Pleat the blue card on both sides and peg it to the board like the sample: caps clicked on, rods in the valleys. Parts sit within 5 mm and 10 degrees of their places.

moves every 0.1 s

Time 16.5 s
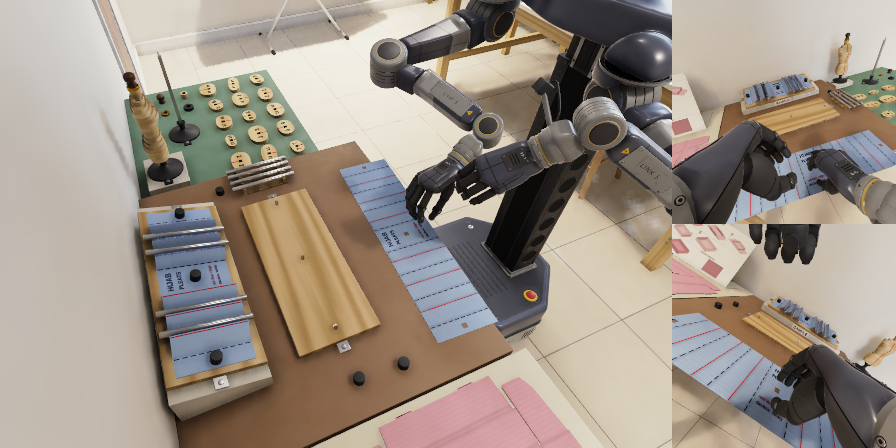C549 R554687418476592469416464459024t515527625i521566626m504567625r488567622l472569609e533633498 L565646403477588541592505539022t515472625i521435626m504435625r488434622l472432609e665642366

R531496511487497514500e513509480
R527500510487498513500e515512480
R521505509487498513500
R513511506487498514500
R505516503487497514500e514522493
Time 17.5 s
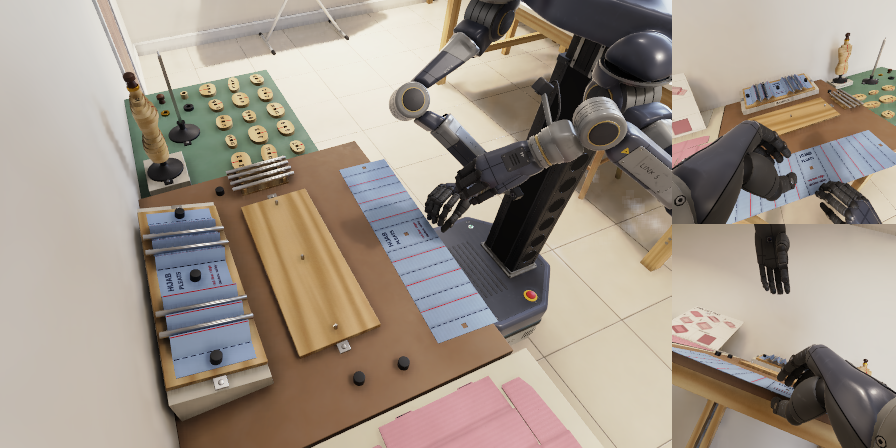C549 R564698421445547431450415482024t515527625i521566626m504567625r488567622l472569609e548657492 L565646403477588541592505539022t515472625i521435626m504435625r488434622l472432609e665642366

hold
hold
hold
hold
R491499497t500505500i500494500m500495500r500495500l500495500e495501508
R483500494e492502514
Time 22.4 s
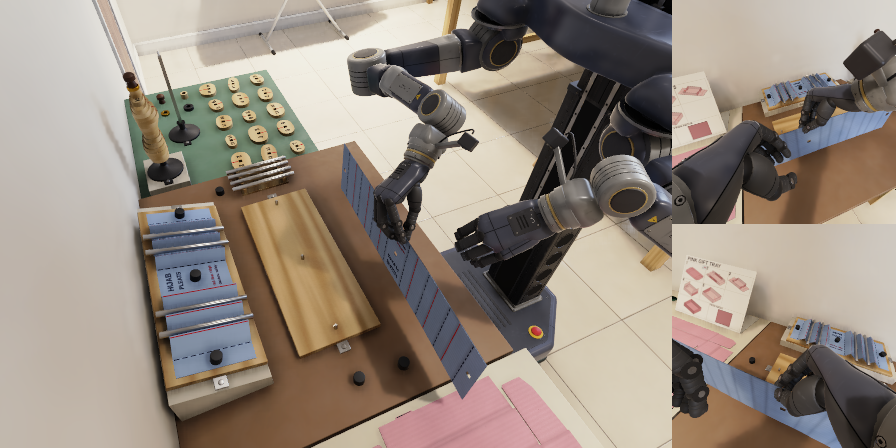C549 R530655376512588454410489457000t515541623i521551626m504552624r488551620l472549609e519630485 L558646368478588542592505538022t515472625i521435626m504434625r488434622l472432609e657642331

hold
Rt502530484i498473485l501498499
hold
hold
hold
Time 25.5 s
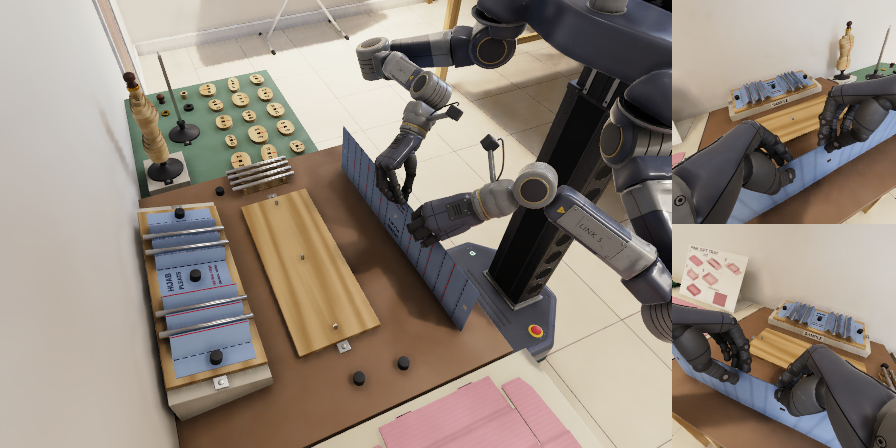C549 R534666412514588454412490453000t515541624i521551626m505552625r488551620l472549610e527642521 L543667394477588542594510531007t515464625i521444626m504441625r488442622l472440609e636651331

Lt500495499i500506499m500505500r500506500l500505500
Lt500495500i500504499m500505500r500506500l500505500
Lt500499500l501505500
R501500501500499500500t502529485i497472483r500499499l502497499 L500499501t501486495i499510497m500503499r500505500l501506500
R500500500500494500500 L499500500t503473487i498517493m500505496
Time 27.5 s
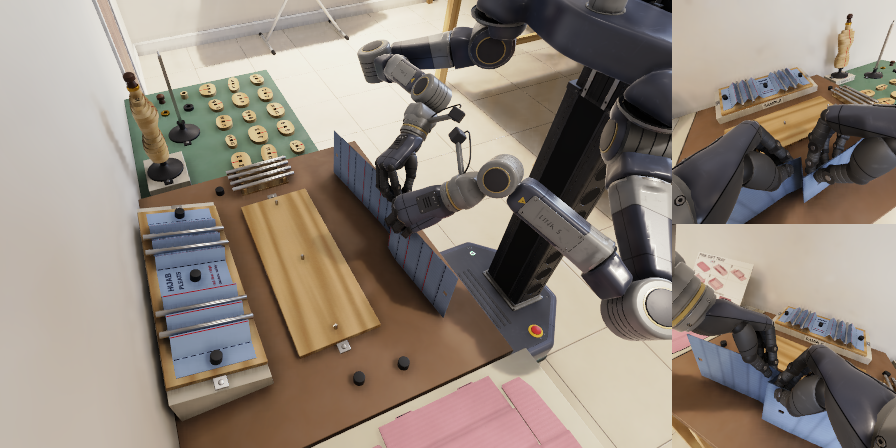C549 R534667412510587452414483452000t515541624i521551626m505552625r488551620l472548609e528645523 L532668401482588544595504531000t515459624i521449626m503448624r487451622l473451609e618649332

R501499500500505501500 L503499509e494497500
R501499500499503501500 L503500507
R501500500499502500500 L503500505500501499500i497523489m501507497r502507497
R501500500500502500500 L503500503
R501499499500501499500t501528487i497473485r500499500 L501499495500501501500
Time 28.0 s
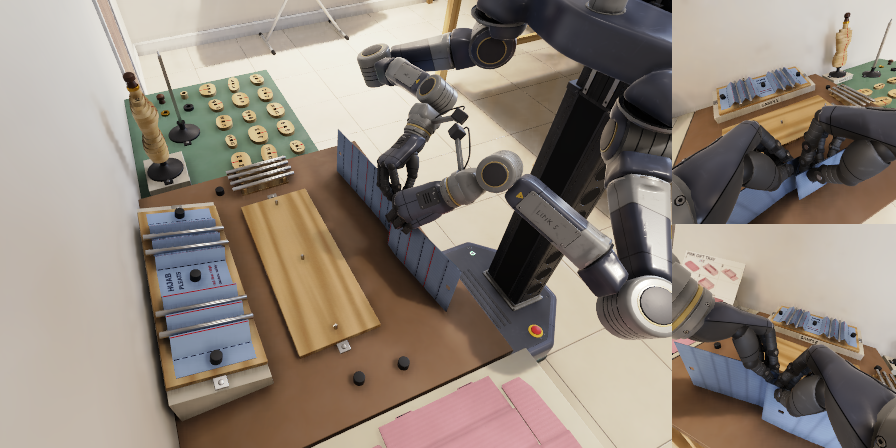C549 R534667412507587452412483456000t515540624i521551626m505552625r488551620l472548609e528646520 L532667403483588544595504530000t516459624i522448626m503449624r488452622l473451609e616648332

R500499499500501498500i496471483e497495498 L500499486500501502500
R500499500501501497500e497494498 L503500483499501503500
R500499500501501497500 L507500485498501503500
R500499500501501498500 L508499489499501503500
R500500501501501498500 L508499493499501502500
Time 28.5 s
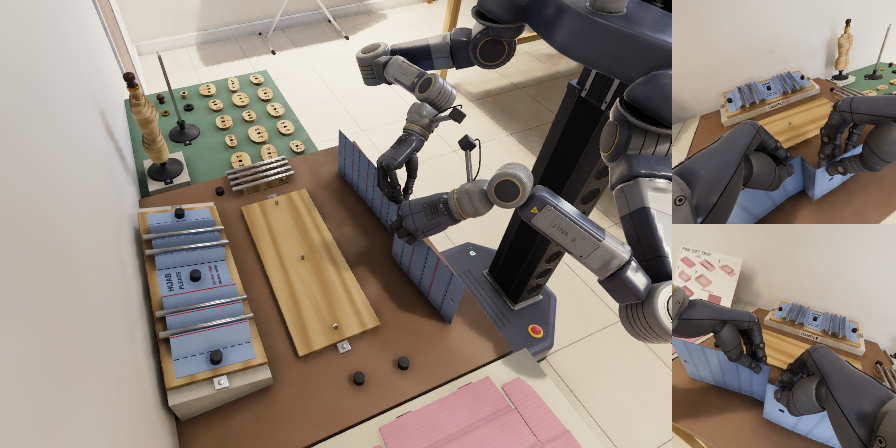C549 R534666412511588453410488457000t515540624i521550625m505552625r488551620l472548609e527644519 L534667395479588543595509529000t516459624i522448626m503449624r488452622l473451609e626650330

hold
L502500500
hold
R501499500
Rt502529486r500498499
Lt503466481i497524488m501505498r500505497
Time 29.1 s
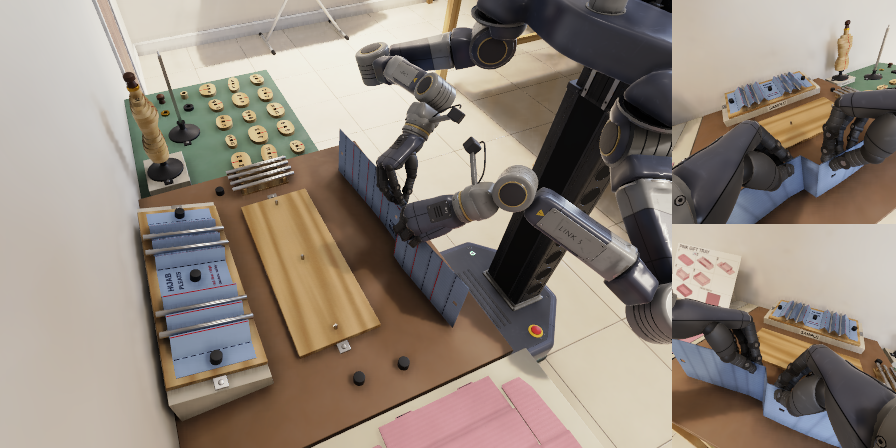C549 R534667412512588453410489458000t515540624i521550625m505552625r488550620l472548609e527644519 L535667394478588542595510528000t516459624i522448626m503449624r488452622l473451609e628650330

hold
hold
Rt501523490i497477488m499502501r500500501 L501499500t501481492i499513495m500503498r501502499
Rt500518493i498482491m499504501r500501501l501499499 L501498500t501500500i501500500m499500500r501500500
Rt500514495i498485493m500498498 Lt500501500i501499500m500498500r501498500l500498500
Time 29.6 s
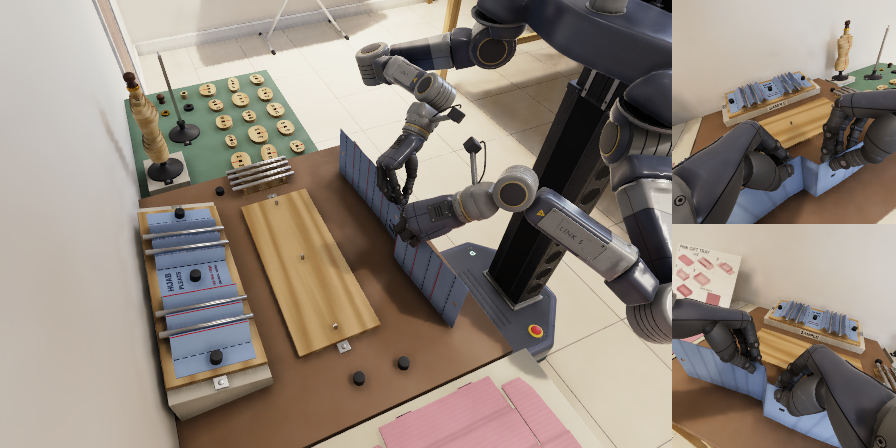C549 R534666412512588453410489458000t515540624i521551626m504553626r488551621l472548609e527644519 L535667394478588542595510528000t516460624i521448626m503449624r488452622l473451609e628650330

Rt500512496i499487494m500497497l500499500 L502498498500499501500t500502500i500496501m500497500r500497500l500497500
Rt500510496i499488495m500498498 L510499485500496501500t500503500i500495501m500496500r500496500l500495500
Rt500510497i497490496m500501500l500499500 L517501471500493500500t499507499i500488500m500492500r500492500l500488500e535499500
Rt499509497i497491496 L520501467500493500500t499508500i500492499m500492501r500488500
Rt500509497 L518500471500493500500t499504500i499495498m501494501r500492500l500494500
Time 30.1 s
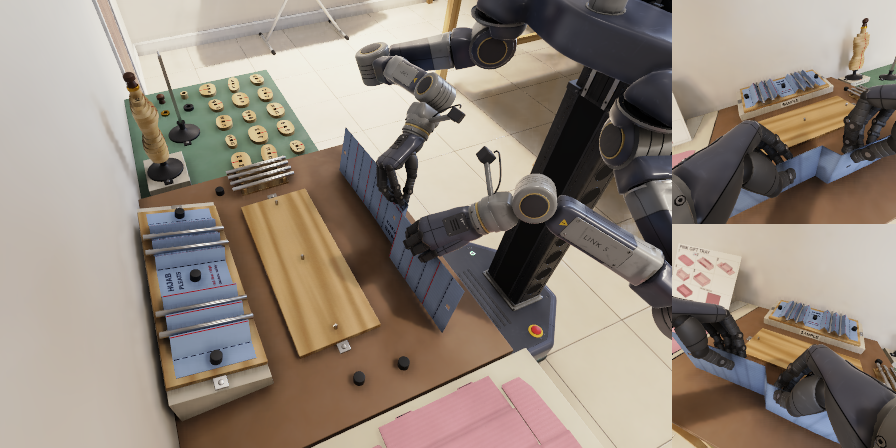C549 R534666412512588453410489458000t515539624i521551626m504552624r488551621l472548609e527644519 L541667383474588540593511536013t516467624i522437627m503441624r488443621l473440609e642650331

Rt500508497i500492496 L510500484i499500499r500494500l500495500
Ri499492497 L503500496l500497500
Rt500507498 Li500501500
Ri499490496
hold
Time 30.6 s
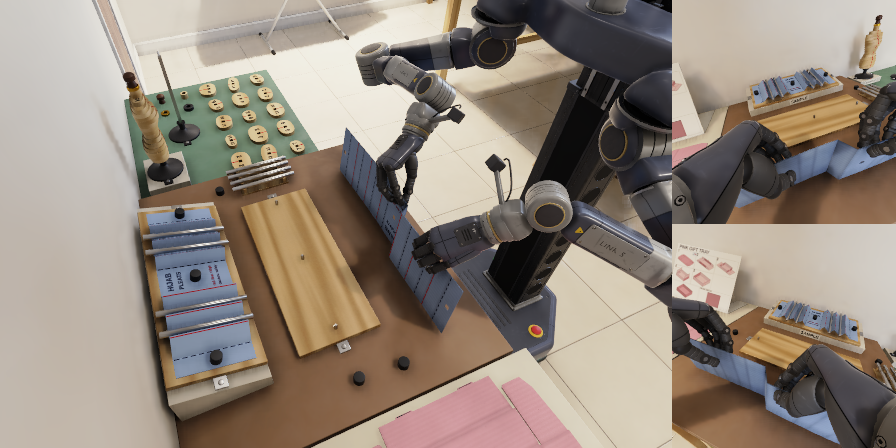C549 R534667412512588453410489458000t515538624i521551625m504552624r488551621l472548609e527644519 L543667379473588540591510539015t515468624i521438626m504438625r488437621l473435609e647651332

hold
Ri499492497
Lt500496500i500505500m500504500r500504500l500505500
L499499499500503500500t500495500i500506500m500505500
L499498498500505500500i500506500m500505500r500504500l500505500
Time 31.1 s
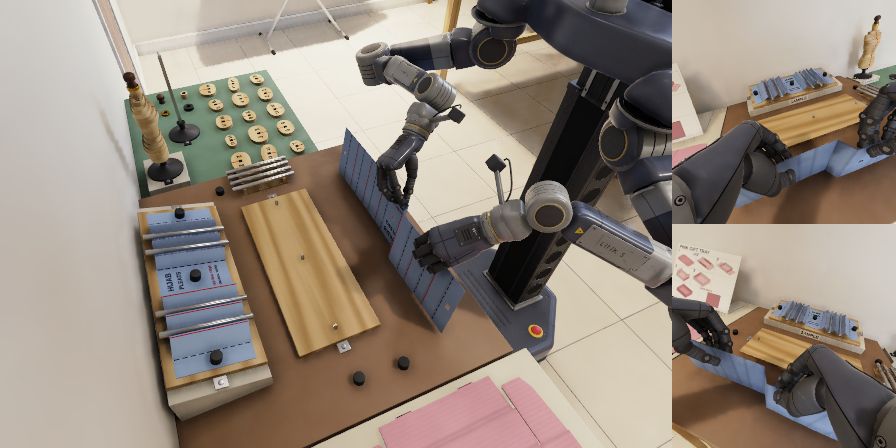C549 R534666412512588453410489458000t515538624i521550625m504552624r488551621l472548609e527644519 L543667379474588540592510538009t515466624i521441626m504441625r488440621l472439609e647650332

L499497498500505500500t500496500i500506500m500505500r500505500l500506500
L500497499500503500500t500496500i500506500m500505500l500505500
Lt500496500m500505500r500505500l500505500
Lt500496500i500504499m500504500r500505500
L501499501t500497499m500500499r500508500l500506500
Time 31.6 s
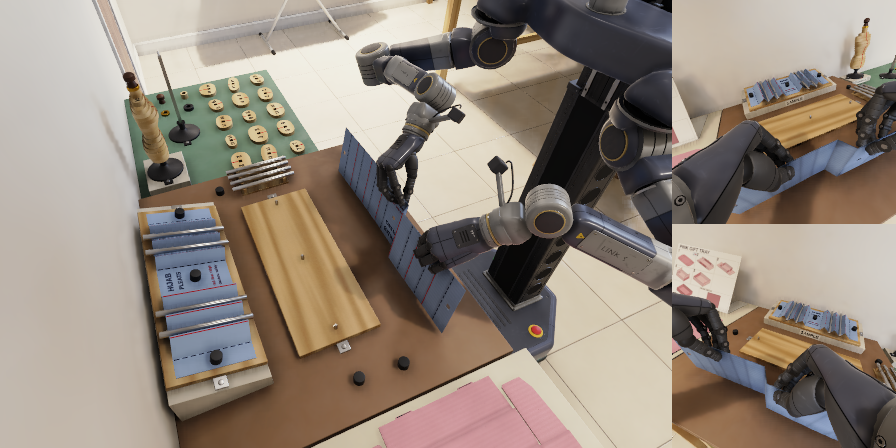C549 R534666412512588453410489458000t515538624i521550625m504552624r488551621l472548609e527644519 L543667378476588541594510533000t515462625i521447626m504448626r488447622l472446610e647648331

Lt501492497i500505498m500500499
Lt501491497i500506498m500501499
Lt501490497i499507498m500502500r500501499
Lr500501499
hold
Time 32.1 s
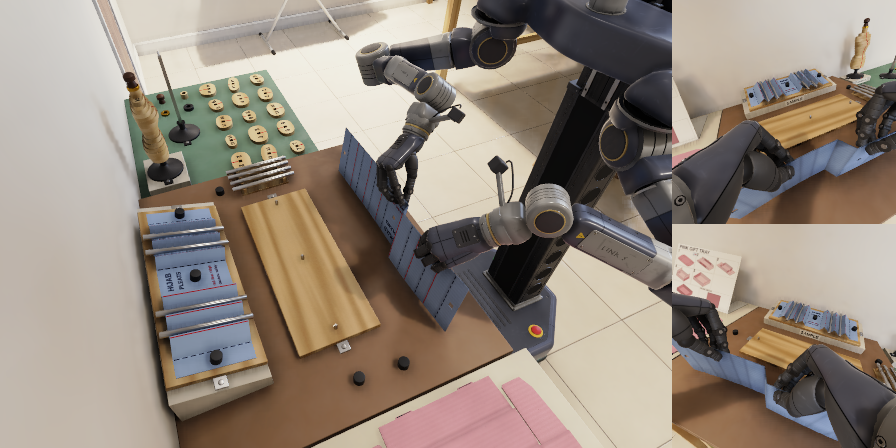C549 R534666412512588453410489458000t515538624i521550625m504552624r488551621l472548609e527644519 L543666378476588541594510533000t515461625i521448626m504449625r487451622l472451609e647649331

Lm500501499
Rt501507498i499493497l500501500 Li500505498
Rt500503499i499497499l500501500
R500499501t500499500i500501500
R500498501t500498500i500502500m500502500r500502500l500501500
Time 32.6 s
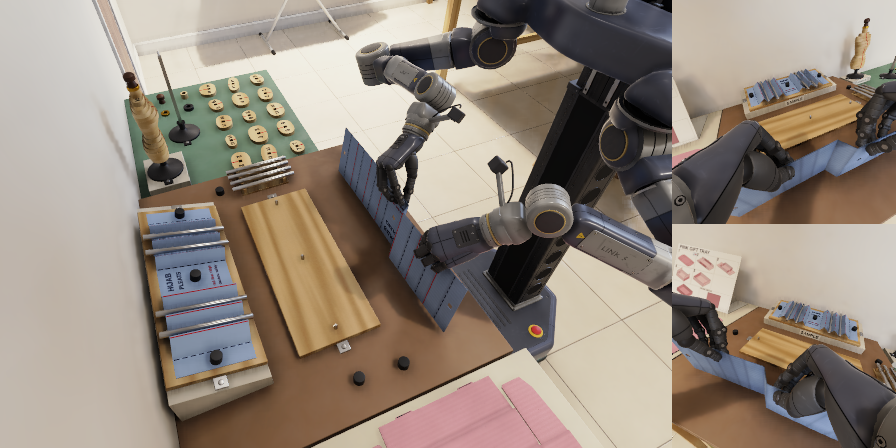C549 R534666412512588453410489458000t515536625i521551626m504552624r488551621l472549609e527644519 L543666378476588541594510533000t515462625i521450625m504449625r487451622l472451609e647649331

R501497501t500497500i501503500m500504500r500504500l500503500
R501490499t500496500i500504500m500505500r500505500l500504500
R501479497t500491500i500513500m500510501r500511500l499515501
R500478486500498500500t500493500i500512500l499515500
R500484471500495500500t500496500i500509500m500506501r500508501l500510500e488484471
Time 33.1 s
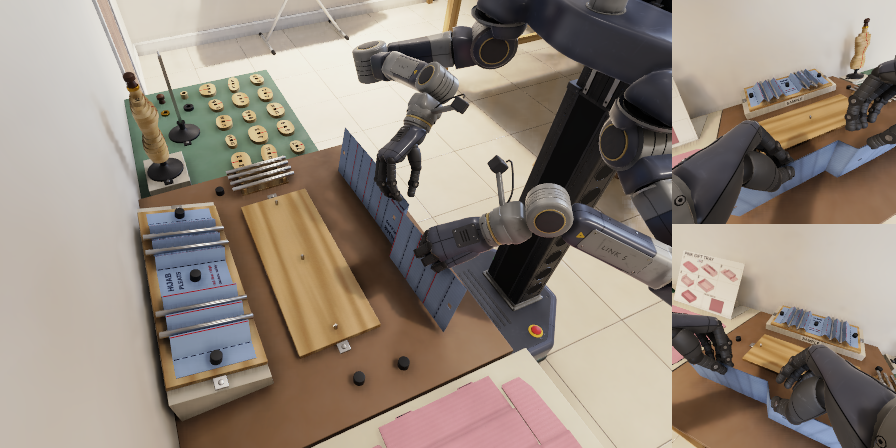C549 R534659407513588454411489456021t515528625i521564625m504563625r488563621l471564610e524640514 L543666378476588541594510533000t515462625i521450625m504449625r487451622l472451609e647649331

R500493468500494500500l501505499
R501500473500495500500m500501500
R501503484m500501500
R501501495l500501500
hold
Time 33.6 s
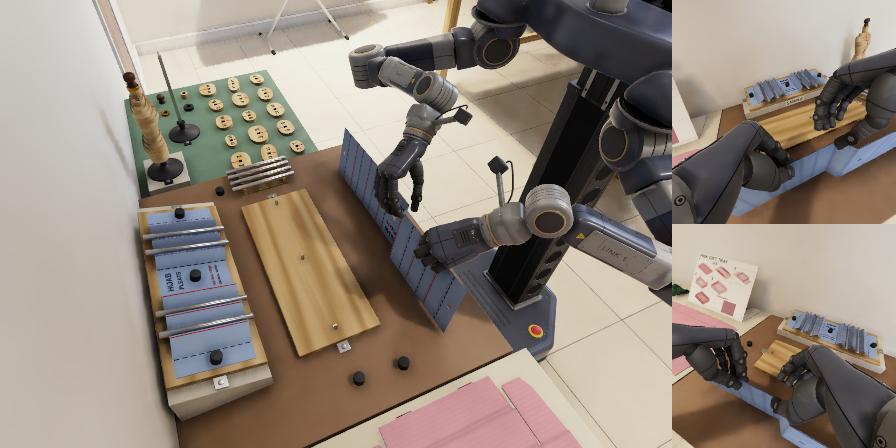C549 R534658397515588455414490451023t515528625i521565626m504565625r488565622l472568609e521638504 L543666378476588541594510533000t515462625i521450625m504449625r487451622l472451609e647648331

hold
hold
R501507501500499500500t500503500i500498500m500499500r499498500l500499500
R502514502t500506500i500494500m500496500r499495500l500495500 Lt502480492i499507497m500503499r501503499
R502516502500499500500t500506500r500495500 Lt503468485i499514494m501506497r501504498
R501515501t500505500i500494500m500495500r500494500l500495500e503508504 Lt505462479i498518491m501508496r501505497
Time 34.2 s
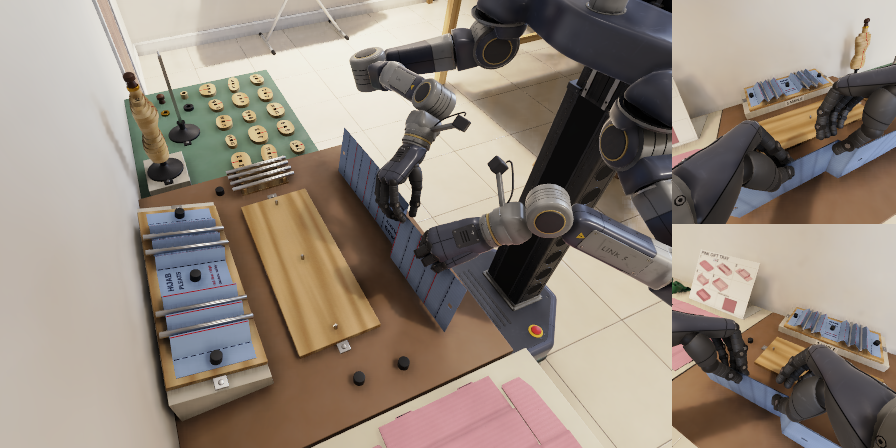C549 R535663397516588455414490449014t515532625i521561626m504562625r487561622l472564609e522641505 L543666378476588541594510533000t515461625i523450625m504450624r488451622l472451609e647648331

R500511501t500505500i500494500m500495500r500494500l500495500e501503504
R500505501t500500499i500494500r500494500l500495500 Lt504460478i494518491m500508496
R501501501t500498500i500493500m500495500r500494500l500495500 Lt504463479i496522489
Rm500495500r500495500l500495500 Lt504464480i497524489m500509496
Ri499499499m500495500l500495500
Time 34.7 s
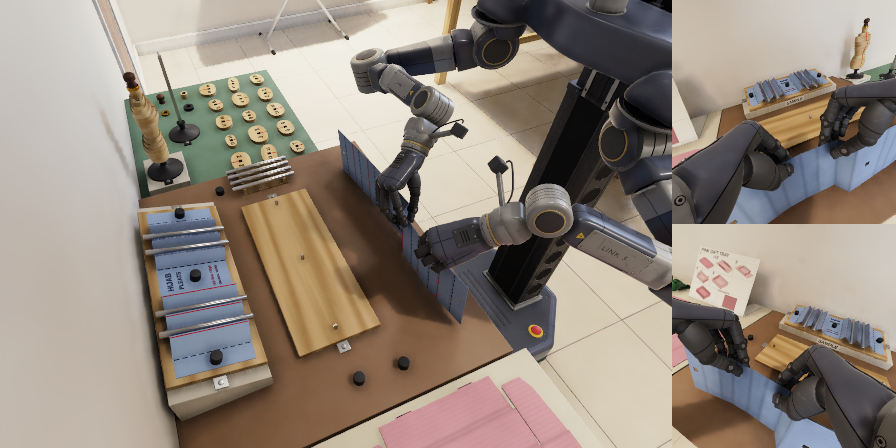C549 R534667397516588455414490449006t515534624i522553627m504555625r487552622l472556609e523642506 L543666378476588541594510533000t516458624i521447626m503449625r488452621l472451609e647649331

R501500500500499500500t500501500i499497499m500499500r500497500l500495500 L500499500
R500500498500493500500t501511497i499492497m500499499r500496500l500494500 L498500498
R498501497500488500500t502523491i499487494m500497497 L496501496
R497500497499488500500t503532485i498482491m501494496 L493501495499501500500t504464480m502509495e497495496
R498500497499489500500t503533483i498480490m501494496 L491501495499502500500
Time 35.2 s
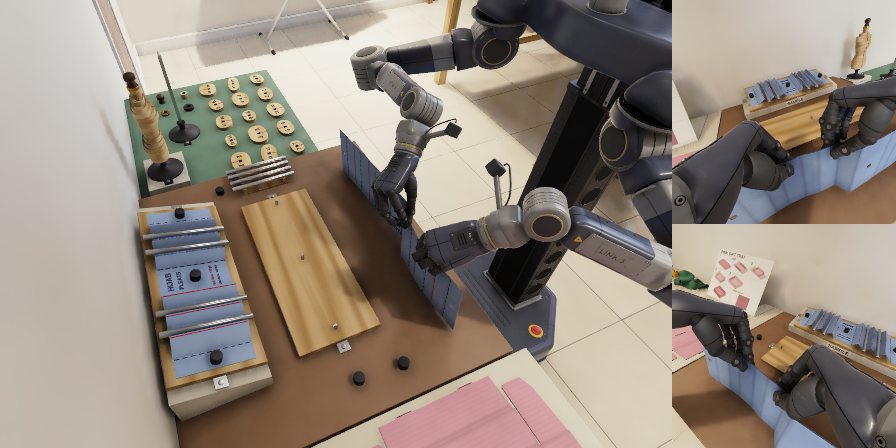C549 R534667396522588458422490438000t516538623i521550626m504550622r487548622l472549609e523641509 L541667376476588541594511532000t516459624i521449626m503450625r488451621l472451609e646648330

R500500497500490500500t503532484i498478489 L489501495500502500500
R501500497500492500500t503529485i497474487m500496499 L487500497
R501500499499497501500 L486500502500501500500
R503499501499503501500t502528485i498473486 L485499508500501499500i498521490m501511494l501502499
R504499502499507501500e500502497 L487499511500501498500
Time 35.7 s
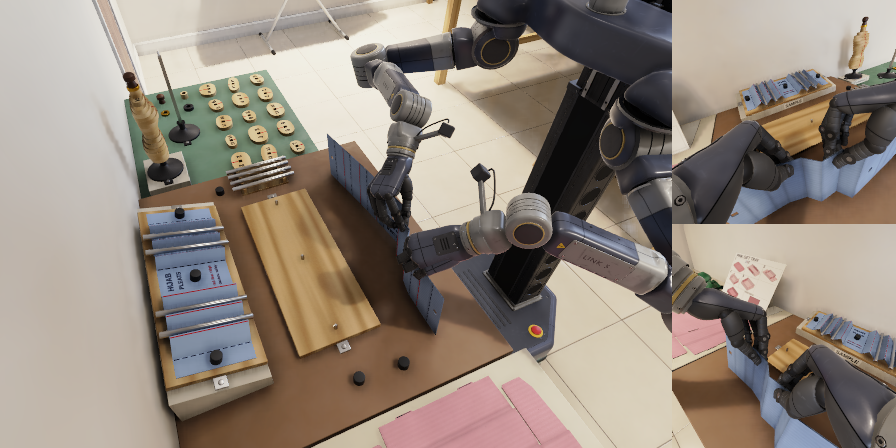C549 R533667395524588459427489433000t516540623i520552626m505548622r487547622l472549609e523641510 L534667376478588542595509529000t515460624i521450626m504449625r487450622l472451609e639646329

R505499502499509502500 L490499513501501498500
R505500502499510502500 L493499514501501499500
R505500502498511502500 L495499516501501498500
R504499502498510502500 L497499516501501498500
R503499501499509502500i498476487m500496497 L500499515501502498500l500499500
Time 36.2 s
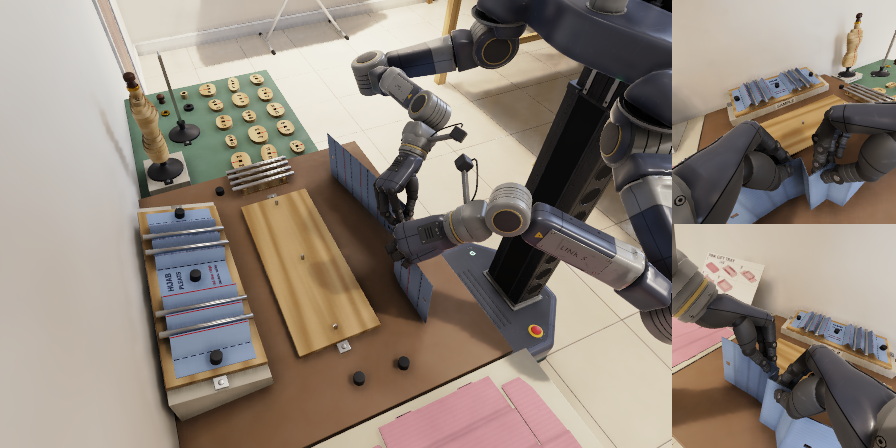C549 R533667396513587453416485448000t516540623i521551626m505549623r487547622l472549609e523644506 L530667382483588544596505526000t515459624i520450626m503449625r487450622l472452609e630645328

R503500501499509502500 L502499515
R503500501499508501500 L503499513500501499500e492496499
R503499501500506500500 L504499511500502499500m502511493l501501500e494496499
R502499501500505500500t504528486m501493496 L503499509500502500500e497499500
R502499501 L502499507501502500500e498500500
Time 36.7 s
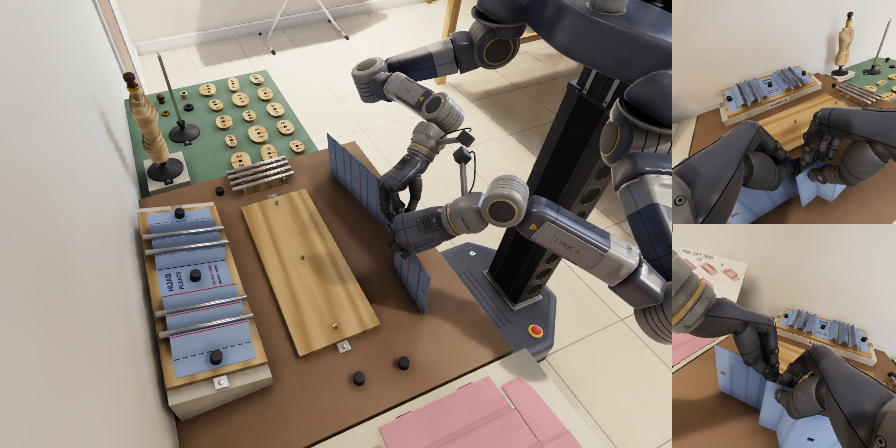C549 R533667396505587452410483460000t515540623i521550625m505550623r487547622l472549609e524646502 L531667387485588545597504524000t515459624i520449626m502450625r487451621l473452609e628644328

R502499501499502500500 L502500505501503500500
R501499501500502499500 L498499497500503501500
R501499501500502498500e499497497 L494499489499502502500
R501499501500502497500 L496500484499502503500
R502499501501502497500t504527486m499492495 L501500485499502503500
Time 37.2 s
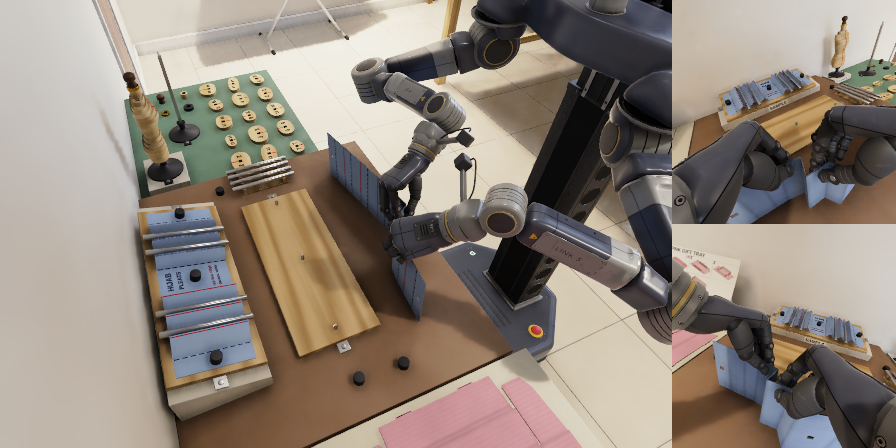C549 R533667397506588452408486463000t515540623i521550626m506550623r487547622l472549609e523646501 L529667383485588545598507519000t515460624i520449626m502450624r488451621l473452609e630645328

R502499502501502497500 L505499488499502503500
R502499502500502497500 L506499492499501503500
L503499496
hold
L500500499499500500500
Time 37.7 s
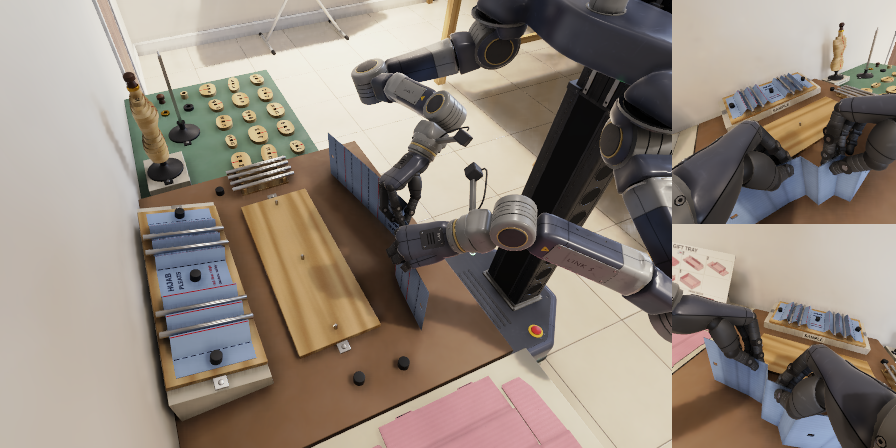C549 R533667397507588452407489466000t515540623i521551626m503550622r487547622l472549609e523646500 L531667379483588545598510517000t515459624i520449626m502450624r488451621l473452609e634646329

hold
hold
Rt503524489i498479490m501493496 L501498500t502471486i499517493m503509495r501503499
Rt502516493i498483492m501495497 Lt500490497i500506498m501503499r500501500
Rt501512496i499485494m501496498 L501498500t500501500i500499500m499499500r500499500l500499500
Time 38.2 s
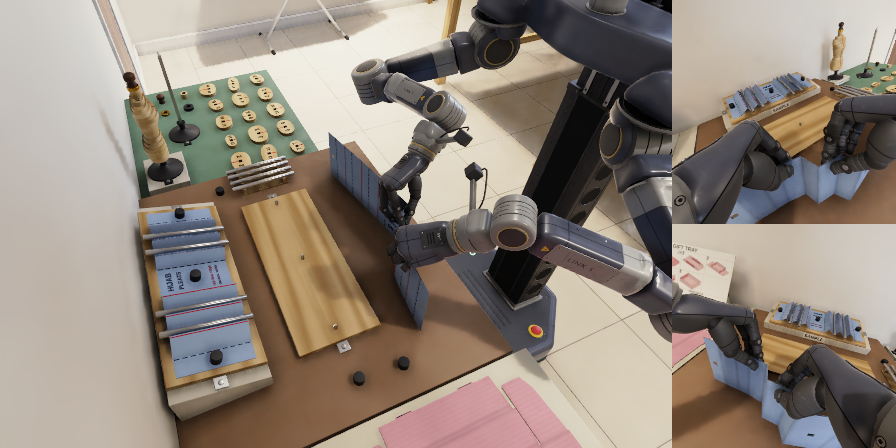C549 R533667397507588452407490466000t515540623i521551626m503550622r487547622l472549609e523646500 L531667379483588545598510516000t515460624i520449626m504450625r488451622l473452609e634646328

Rt500508498i499487495 L501498497t500502500i500498501m499498500r500498500l500498500
Rt499507498i496489495m501498499 L505499483500499500500t500502499i500495501m499497499r500496500l501498499e511497500
L510500468t500501499i500493501m499495500r500496500l500497500e521498501
Rt499508497i497493497 L512500464500499500500t499507499i500491499m500490500r500489500l499486500e522501502
Rt501508497i499496498m500499499 L510500467500498500500t499508499i500491499r499489501l499488501e517502503
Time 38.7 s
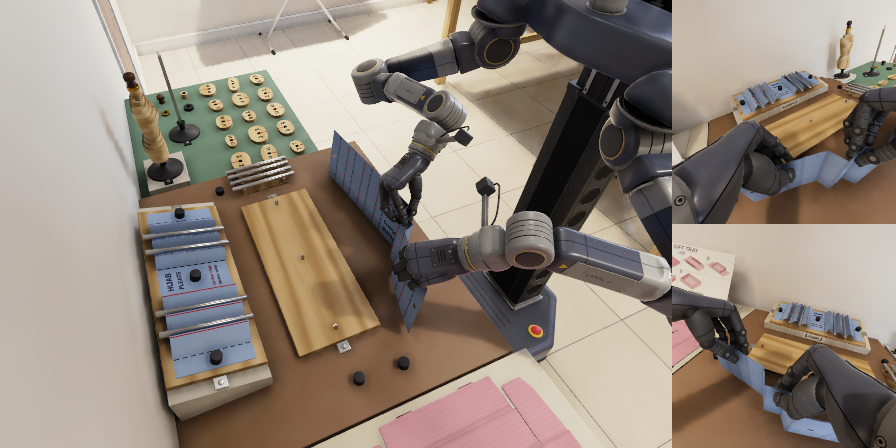C549 R534667397508588452407490466000t514535624i521546624m504549622r487547622l472549609e523646500 L534667367483588544598510518008t515466624i520443626m502444624r487445622l473446609e642646329

Rt502508498 L506500481500499500500t500505500i500494500m501494501r500492500l500493500e509501502
Ri500497499m500499500 Lt500499500i501497500m502498501r500497500l500495500
Rt502508498
Ri500498499m500499500
Rt501507498i499496498
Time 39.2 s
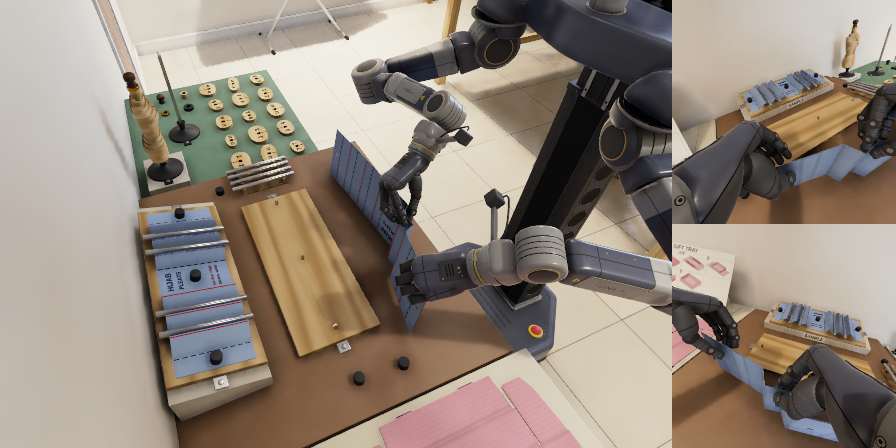C549 R533667397508588452407490466000t515536624i521547625m504550623r487547622l472549609e523646500 L535667362482588544598510519016t515469624i521437625m504438625r487437622l473435609e645646329

Rt501506498
Ri499497499m500499500 Li500501500
Rt502507498i500498499
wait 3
R501500502
hold
hold
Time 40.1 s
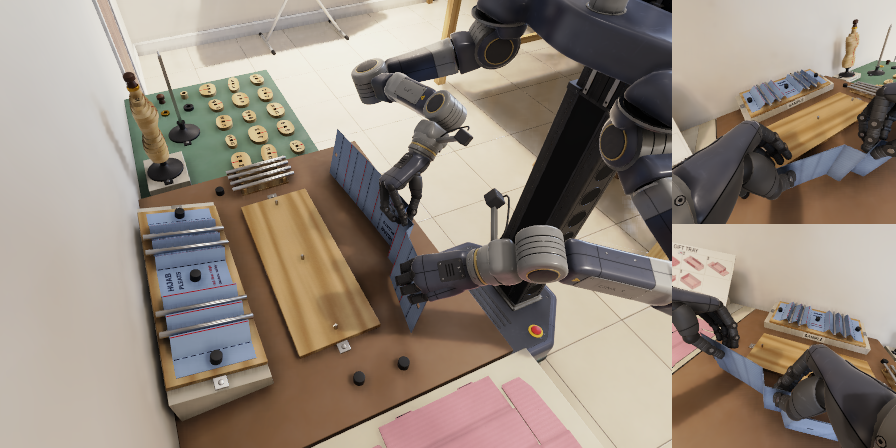C549 R534667397508588452407490466000t515535624i521547624m504550623r487547622l472549609e523646500 L535667362482588544598510519016t515469624i521438625m504438625r487437622l473435609e645646329

hold
L504497501500504500500t500496500i500505500m500505500r500506500l500505500
L507495502500507500500
L505494501500506500500i500505500m500505500r500506500l500505500
L502495501500505500500t500497501i500506500m500506500r500506500l500505500
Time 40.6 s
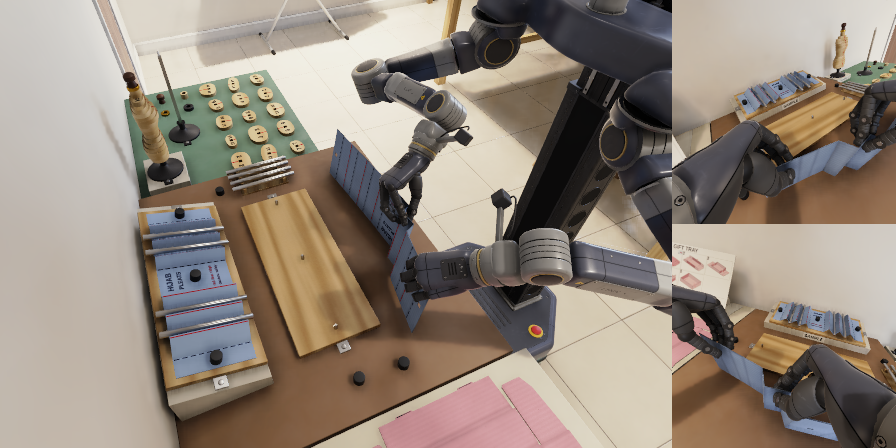C549 R534667397508588452407490466000t515535624i521547624m504550623r487547622l472549609e523646500 L537666362486588546599510511007t515465624i521443626m504442626r487443622l473440609e645646329

R500500501 L501496501t500497500i500505500m500505500r500506500l500505500
Lt500496500i500506500m500506500l500505500
Lt500494500l500504500
Lt500498500i500502500m500501500r500502500l500503500
Lt500495498i499504498m500501499r500505500l500505500
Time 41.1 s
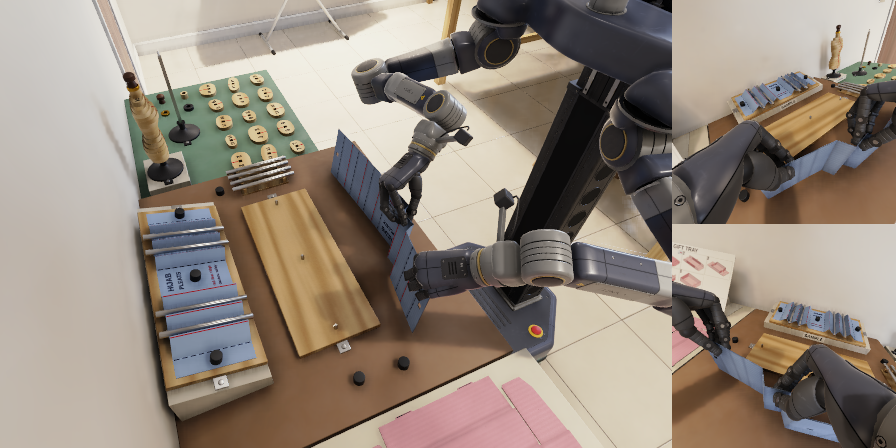C549 R533667397508588452407490466000t515535624i521547624m504550623r487547622l472549609e523646500 L538665362487588546599510509000t515462625i522448626m504448626r487449622l473447609e645646329

Lt501491496i499506497m500502498
Ri500499499
Lt501490497i499506498m500503499r501502499
hold
hold
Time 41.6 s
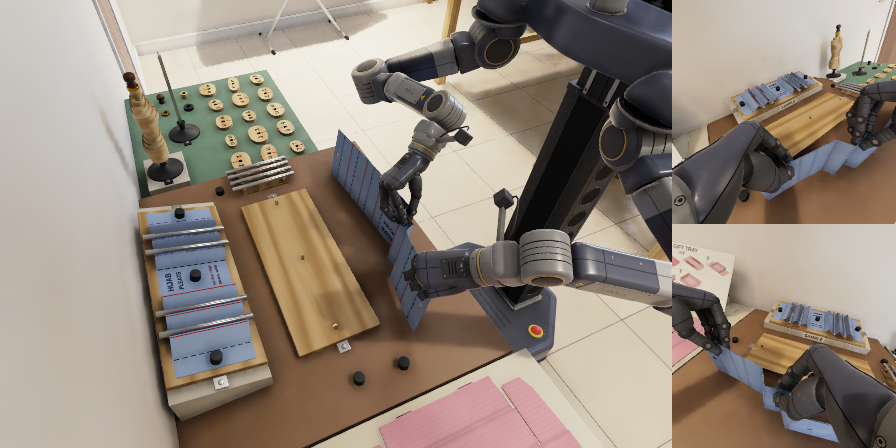C549 R533667397508588452407490466000t515535624i521547624m504550623r487547622l472549609e523646500 L538665362487588546599510509000t515462624i521449626m504450625r488452622l473451609e645646329

L500498501i500506498
hold
L500499502
hold
hold
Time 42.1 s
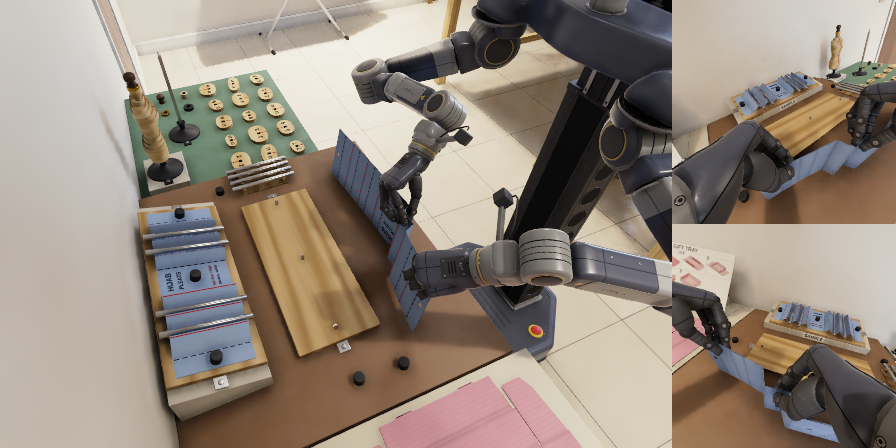C549 R533667397508588452407490466000t515535624i521547624m504550623r487547622l472549609e523646500 L537665363487588546599510509000t515462625i521449626m504450625r488452622l473451609e644645329

hold
hold
R501499501t501504499i499500500
Rt500501500i500501500m500499500
R501498501t500498500i500501501m500502500r500502500l500502500
R500496501t500497500i500503501m500503500r500503500l500503500
